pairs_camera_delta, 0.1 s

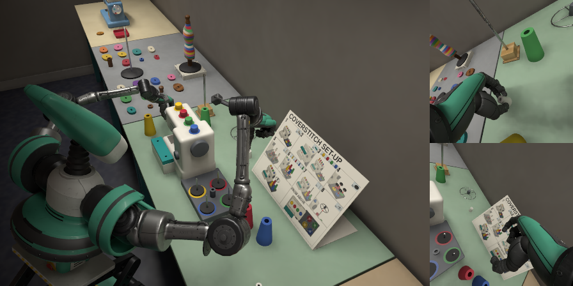R 126 -5 1090, 1 77 64, 59 -52 62, 43, tips 15 7 119, 15 86 119, 7 43 74, -10 40 66, -21 39 60. L -227 -131 1661, 0 78 63, -57 52 -64, 13, tips 16 -31 124, 23 -59 125, 6 -60 125, -10 -40 61, -21 -40 55. Base. Camera 1008, 0 -77 -63

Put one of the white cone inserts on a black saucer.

R: position x=+0 y=+0 z=+0 rotation rx=+0.0 ry=-0.1 rz=-0.2 grip=+1 thumb thumb_x=+0 thumb_y=+0 thumb_z=+0 index index_x=+0 index_y=+0 index_z=+0 middle middle_x=+0 middle_y=+1 middle_z=-1 ring ring_x=+0 ring_y=+0 ring_z=+0 little little_x=+1 little_y=+0 little_z=-1 | L: position x=+4 y=-27 z=-40 grip=-13 thumb thumb_x=+1 thumb_y=-11 thumb_z=-3 index index_x=-1 index_y=+5 index_z=-2 middle middle_x=+0 middle_y=+6 middle_z=-3 ring ring_x=+0 ring_y=+0 ring_z=-2 little little_x=+0 little_y=+0 little_z=-1 | base forward=+0 left=+0 turn_left=+0.0
